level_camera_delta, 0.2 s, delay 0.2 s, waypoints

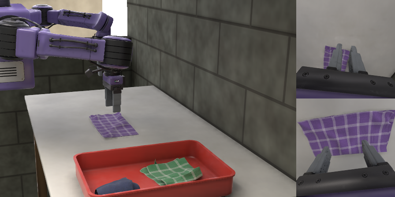R -131 469 1560, -1 100 0, -40 0 92, 74. L -186 388 1778, 0 100 -1, 94 1 34, 20. Base. Camera 550, 0 27 96, 100 -1 0

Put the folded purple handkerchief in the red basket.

R496563506500506500500 L499500503500500500500
